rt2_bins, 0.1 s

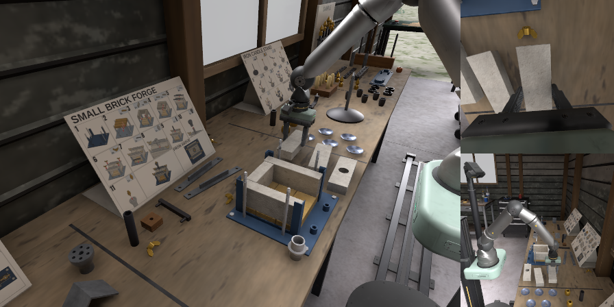R 534 -53 63, 0 0 -100, 100 -2 0, 56. Base. Camera 246 837 556, 45 -72 -52, -85 -53 0

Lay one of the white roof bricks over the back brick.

0 128 128 146 128 128 128 148 128 128 128
